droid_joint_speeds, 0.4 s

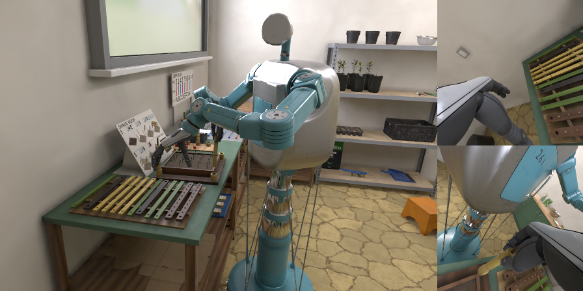R joints 27 45 -31 128 88 -93 -52, 279 -163 1026, 0 -1 -100, -37 93 -1, 12, tips 14 36 125, 22 64 127, 4 62 126. L joints 70 49 -74 111 43 -75 63, 515 211 1052, 0 0 -100, -100 0 0, 96, tips 15 12 123, 21 -106 124, 4 -106 125. Torso joints 417. Base. Camera 584 1203 1456, -22 -92 -32, -98 22 3

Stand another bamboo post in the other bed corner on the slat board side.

[0.11, -0.19, -0.17, -0.16, -0.12, -0.03, -0.07, 1.00, 0.000, 0.000, 0.000, 0.000, 0.000, 0.000, 0.000, 0.000, 0.000, 0.00, 0.00, 0.00, -0.01, 0.00, 0.01, -0.01, 0.00, 0.000, 0.000, 0.000, 0.000, 0.000, 0.000, 0.000, 0.000, 0.000, 0.000, 0.000, 0.000, 0.000]
